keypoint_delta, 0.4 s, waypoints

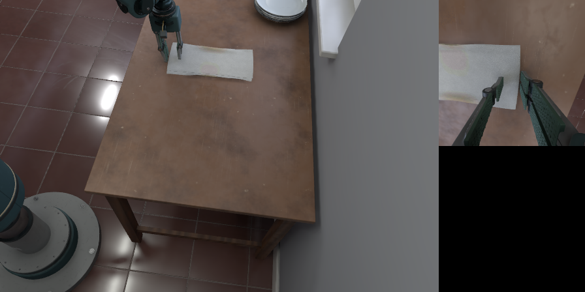R -127 1011 1052, 10 100 0, -99 10 4, 44. Camera 1801, 6 86 51, 100 -7 0

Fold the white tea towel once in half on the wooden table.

R500506500457504500538496497
